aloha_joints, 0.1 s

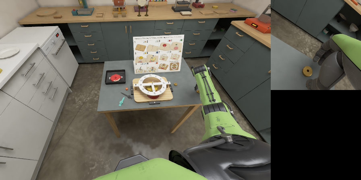R joints 28 42 58 -87 82, 463 -622 48, 0 0 -100, -23 -97 0, 44, tips 15 17 124, 21 76 125, 4 76 125, -12 78 122. Torso joints 771. Base. Camera 122 -21 669, 59 -17 -79, -27 -96 0
[0.485, 0.737, 1.004, -1.521, 1.432, 0.46, 0.015, 0.017, 0.124, 0.021, 0.076, 0.125, 0.004, 0.076, 0.125, -0.012, 0.078, 0.122, 0.771, 0.000, 0.000, 0.000]

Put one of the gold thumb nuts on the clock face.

[0.484, 0.737, 0.995, -1.502, 1.418, 0.46, 0.015, 0.018, 0.124, 0.021, 0.076, 0.125, 0.004, 0.076, 0.125, -0.012, 0.077, 0.122, 0.771, 0.000, 0.000, 0.000]
